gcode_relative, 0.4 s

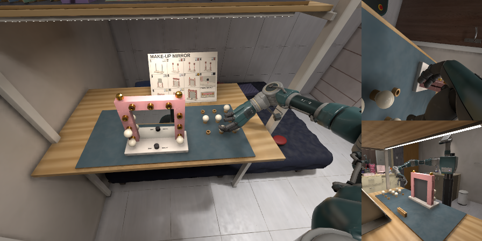R 523 -366 112, 60 40 -69, -63 77 -11, 59, tips 15 10 125, 24 84 126, 6 84 126, -10 40 66, -22 39 59. Base. Head -17 45. Camera 131 -30 597, 68 -21 -71, -29 -96 0

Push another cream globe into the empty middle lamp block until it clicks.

G91 G1 X4.2 Y-19.4 Z-18.3 A3.1 B3.1 C-2.4 S59.9
